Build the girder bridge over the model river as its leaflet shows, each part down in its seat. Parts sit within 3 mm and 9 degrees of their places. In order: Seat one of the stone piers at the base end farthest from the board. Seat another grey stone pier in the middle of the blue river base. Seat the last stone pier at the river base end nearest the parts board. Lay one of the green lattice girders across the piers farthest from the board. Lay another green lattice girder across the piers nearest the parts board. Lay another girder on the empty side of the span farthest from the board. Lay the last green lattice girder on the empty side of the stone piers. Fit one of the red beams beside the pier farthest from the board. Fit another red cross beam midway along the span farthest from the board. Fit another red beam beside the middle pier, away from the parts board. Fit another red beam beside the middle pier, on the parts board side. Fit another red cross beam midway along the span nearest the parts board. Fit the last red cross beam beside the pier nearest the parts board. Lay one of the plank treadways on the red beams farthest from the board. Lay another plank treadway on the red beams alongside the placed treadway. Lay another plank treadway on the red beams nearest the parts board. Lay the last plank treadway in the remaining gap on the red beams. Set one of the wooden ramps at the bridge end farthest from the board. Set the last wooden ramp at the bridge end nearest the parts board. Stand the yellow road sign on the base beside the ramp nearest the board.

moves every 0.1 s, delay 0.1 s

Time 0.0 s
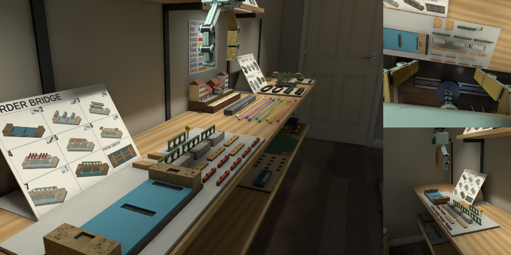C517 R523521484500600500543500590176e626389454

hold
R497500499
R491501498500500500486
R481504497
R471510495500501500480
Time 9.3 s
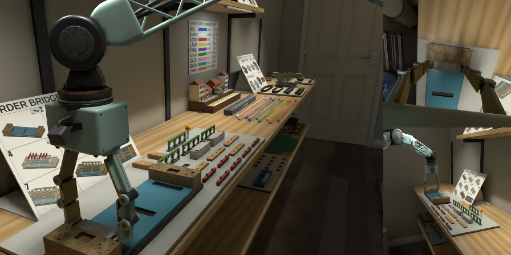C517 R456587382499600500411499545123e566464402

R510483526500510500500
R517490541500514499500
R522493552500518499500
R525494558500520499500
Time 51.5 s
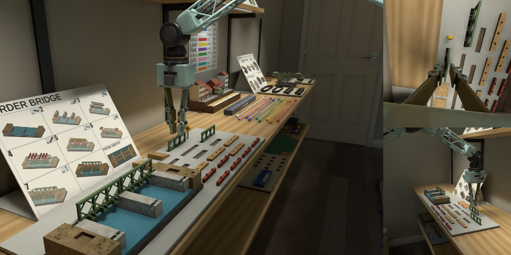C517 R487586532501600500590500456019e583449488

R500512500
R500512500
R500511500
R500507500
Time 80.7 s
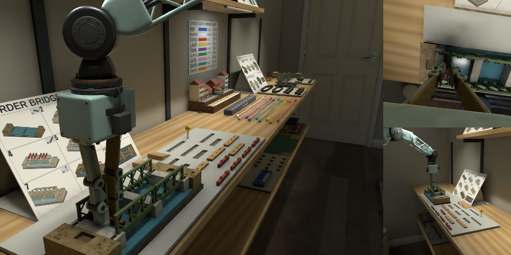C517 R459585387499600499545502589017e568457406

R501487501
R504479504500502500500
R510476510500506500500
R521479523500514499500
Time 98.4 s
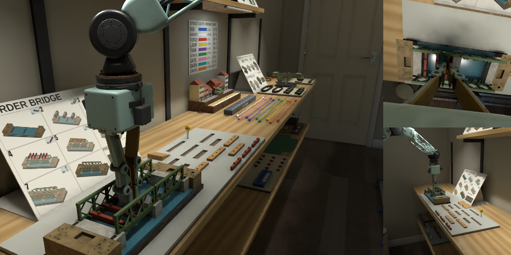C517 R466585403501600501545499589007e571449414

hold
R500500500500500500510
hold
hold
hold
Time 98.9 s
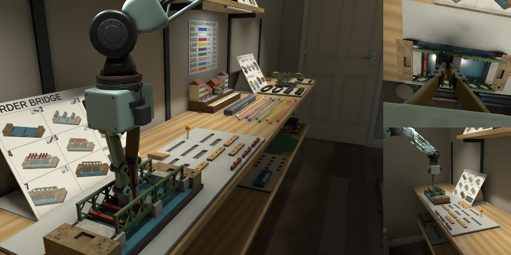C517 R467585403501600501545499589014e571449414

R500498500
R500492500
R502483502500499500500
R505476505500497500500
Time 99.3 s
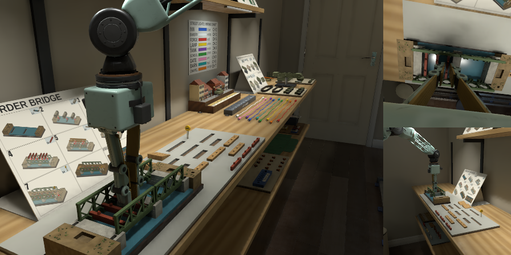C517 R467582403501600501545499590017e573446414

R513476515500492500500
R523481527500485500500
R533486538499479499500
R539490544499476499500
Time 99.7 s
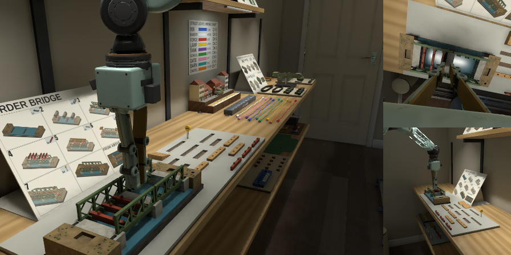C517 R474573412500600501529499596017e580433420

R542494548500474499503
R543496549500474499500
R542498549501474498504
R542499549501473498500
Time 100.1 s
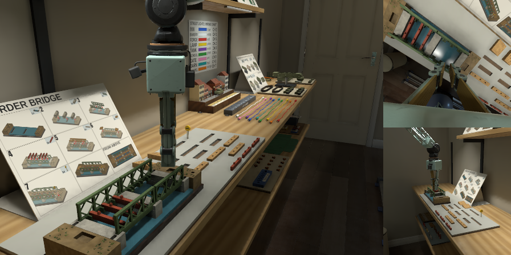C517 R492571433498600500491500600021e591418432

R543499548501473498500
R543500549501474498500
R543501549501474498500
R542502548501473498500
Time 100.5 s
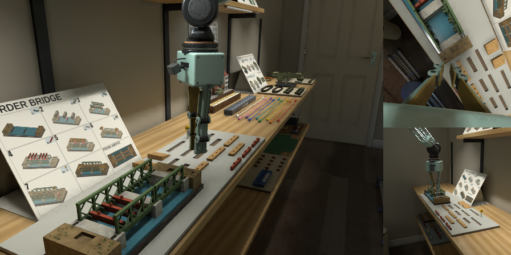C517 R510571454498600500452499588021e601408444

R542506548501473498500
R541511548501474498500
R539519545501476498500
R534527540501479498500
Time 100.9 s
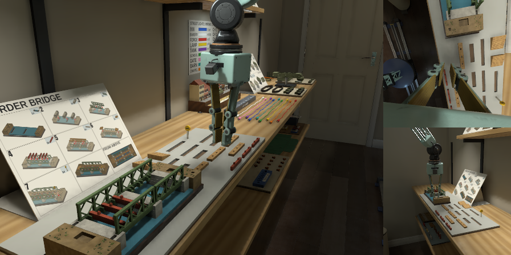C517 R528574474498600499422499562021e608404457

R525531529501485498500
R514530517502491498500
R507523507502496499500
R502516502
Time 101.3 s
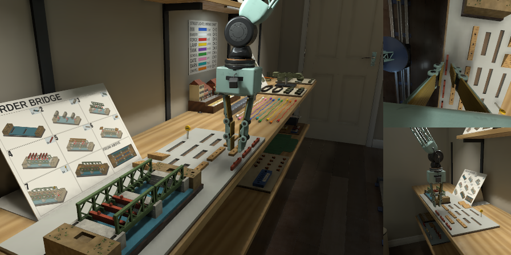C517 R537587485500600499411500545021e605409464

R500508501
R499505500
R500503500
hold
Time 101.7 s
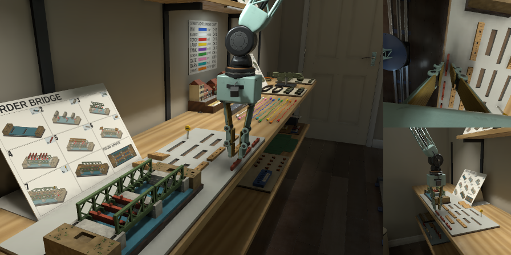C517 R537590486500600500411500545021e603410465

R500500500500499500500
hold
hold
R500503500
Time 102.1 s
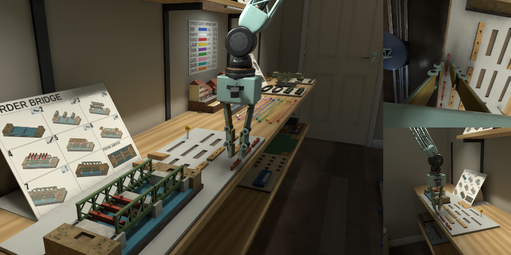C517 R537591486500600500410500544021e603410465

R500507500
R500510500
R500509500
R500508500
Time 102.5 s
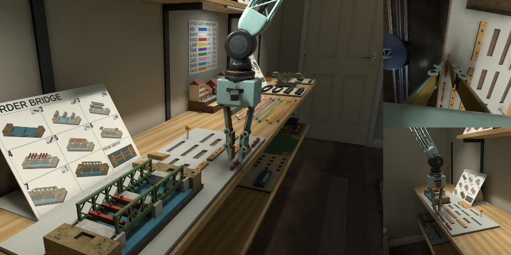C517 R537594486500600500410500544021e601412465

R500508500
R500507500
R500504500500500500479
hold
